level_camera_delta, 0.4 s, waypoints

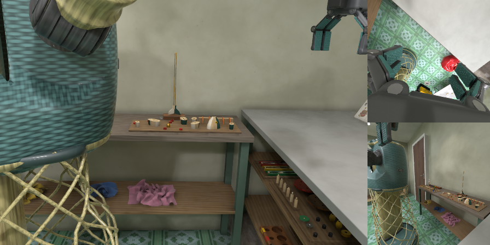R 365 33 742, 0 100 0, 43 0 -90, 112. Base. Camera 463, 1 28 96, 100 -3 0

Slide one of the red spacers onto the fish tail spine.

R499499501500500500500 B500500650
